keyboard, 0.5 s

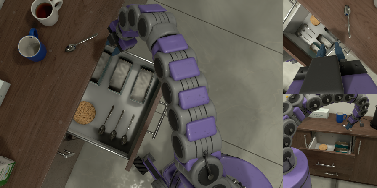R -98 1274 285, -37 90 -21, -48 0 88, 33. Base. Camera 1592, 0 100 9, 100 0 0

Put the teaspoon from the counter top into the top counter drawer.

> a84 f34 w35
